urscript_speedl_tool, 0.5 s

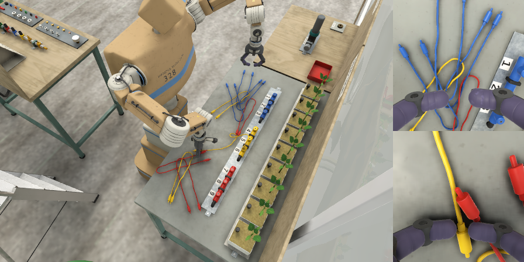R 17 1234 635, 1 100 -1, -18 -1 -98, 10, tips 0 -10 130, 0 16 129. L 300 1041 1050, 6 100 -3, 98 -6 -18, 18, tips 0 18 130, 0 -17 130. Base. Camera 2083, 0 85 52, 100 0 0

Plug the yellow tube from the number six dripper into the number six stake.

speedl(in_tool([0.000, 0.000, 0.000, 0.00, 0.00, 0.00]), a=5) # right
rq_move(255) # right
set_thumb([0.000, 0.021, -0.014]) # right
set_index([0.000, -0.032, -0.019]) # right
speedl(in_tool([0.000, 0.000, 0.000, 0.00, 0.00, 0.00]), a=5) # left
rq_move(219) # left
set_thumb([0.000, 0.000, 0.000]) # left
set_index([0.000, 0.000, 0.000]) # left
set_base([0.000, 0.000, 0.000])
